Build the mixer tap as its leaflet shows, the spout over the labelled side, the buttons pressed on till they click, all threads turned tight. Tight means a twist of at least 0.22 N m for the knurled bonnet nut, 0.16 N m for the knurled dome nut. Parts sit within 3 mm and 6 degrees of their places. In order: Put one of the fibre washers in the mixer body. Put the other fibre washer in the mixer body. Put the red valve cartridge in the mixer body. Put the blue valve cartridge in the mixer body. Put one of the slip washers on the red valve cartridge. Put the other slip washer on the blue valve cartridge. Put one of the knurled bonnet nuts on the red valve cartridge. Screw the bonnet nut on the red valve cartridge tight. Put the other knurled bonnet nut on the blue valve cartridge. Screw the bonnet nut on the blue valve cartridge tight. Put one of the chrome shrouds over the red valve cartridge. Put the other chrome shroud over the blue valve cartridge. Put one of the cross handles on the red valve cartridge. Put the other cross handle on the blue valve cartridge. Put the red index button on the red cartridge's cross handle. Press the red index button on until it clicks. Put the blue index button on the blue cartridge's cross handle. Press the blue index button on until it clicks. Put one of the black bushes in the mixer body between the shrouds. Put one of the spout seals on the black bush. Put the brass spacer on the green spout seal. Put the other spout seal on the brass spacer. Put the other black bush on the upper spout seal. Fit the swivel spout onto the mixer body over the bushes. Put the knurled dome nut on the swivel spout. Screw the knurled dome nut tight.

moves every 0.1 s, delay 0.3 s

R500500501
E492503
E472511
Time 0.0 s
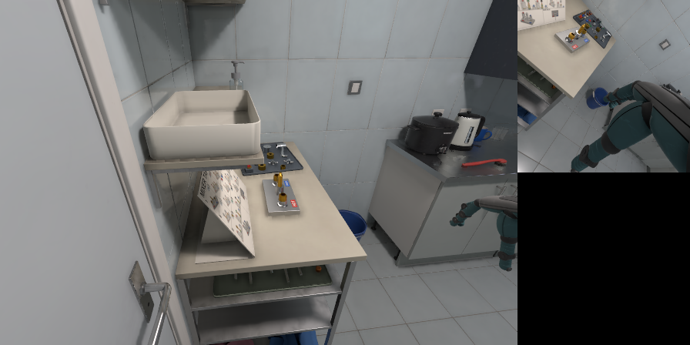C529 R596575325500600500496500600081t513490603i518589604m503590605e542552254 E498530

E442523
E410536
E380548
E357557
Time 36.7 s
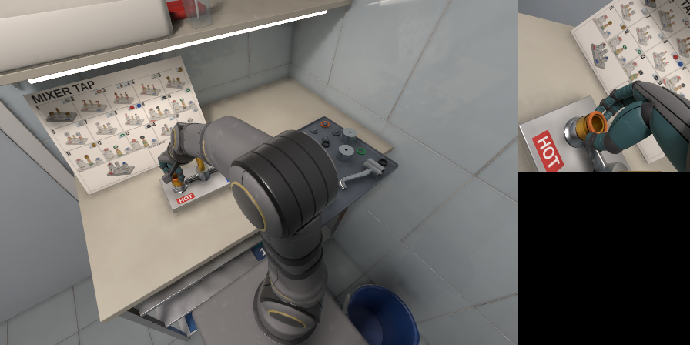C549 R439627358500600500420500560027t512519604i520559605m505558605e504546288 E466550

R499500500
R499500499t502507499
R500500499
R501500499
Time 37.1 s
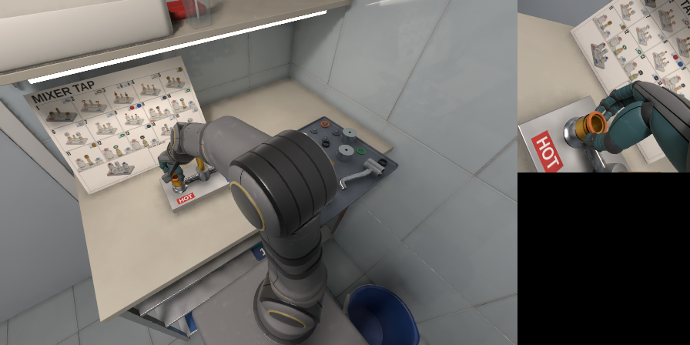C549 R439627358500600500420500560027t512518604i520558605m505558605e503546289 E466550

hold
R502500501
hold
R501500502
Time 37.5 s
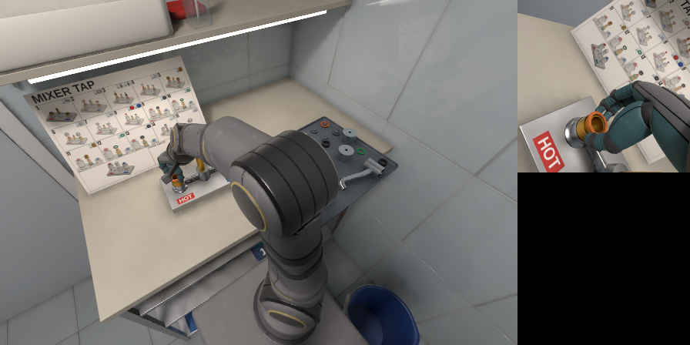C549 R439627358500600500420500560027t513518604i520558605m505558605e504546288 E466550

hold
R499500501
hold
hold
hold
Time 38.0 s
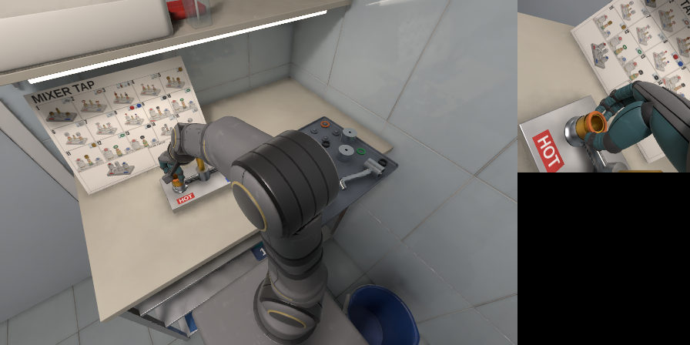C549 R439628358500600500420500560027t513518604i520558605m505558605e504546288 E466550

hold
R501500501
R502500502
R501500502
R500500502
R498500501
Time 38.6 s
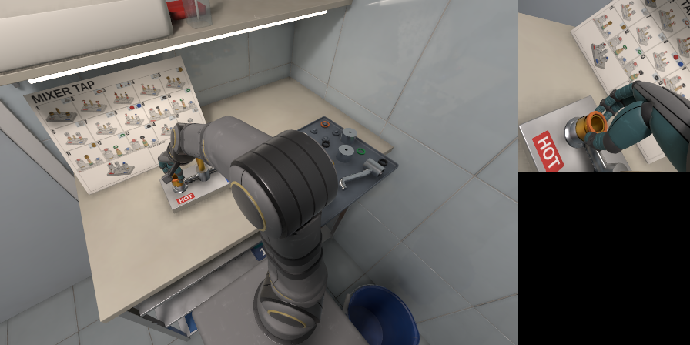C549 R439628358500600500420500560027t513519604i520558605m505558605e504546288 E466550

hold
R498500500
R498500499
R499500498
